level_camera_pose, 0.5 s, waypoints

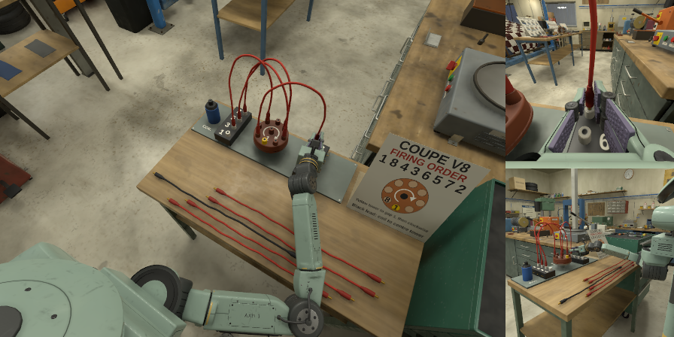R 231 742 565, 35 24 91, 93 -1 -36, 14. Base. Camera 851, -1 86 51, 100 1 0
R558685391535524591593499464014 B500500500

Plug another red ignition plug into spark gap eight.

R558690391535524590593500464000
